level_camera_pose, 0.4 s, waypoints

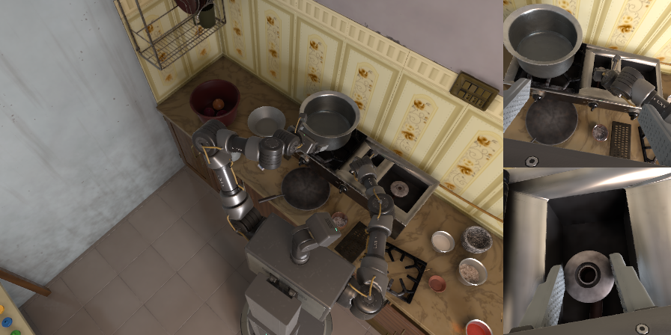R 484 1684 994, 40 75 53, 80 0 -60, 46. L 155 1177 818, 53 66 53, 71 0 -71, 110. Base. Camera 2692, -5 86 51, 100 6 0
R621921499540575553580500440046 L539794454553566553571500429110 B500500500

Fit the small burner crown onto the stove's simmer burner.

R621924498540575554580500440041
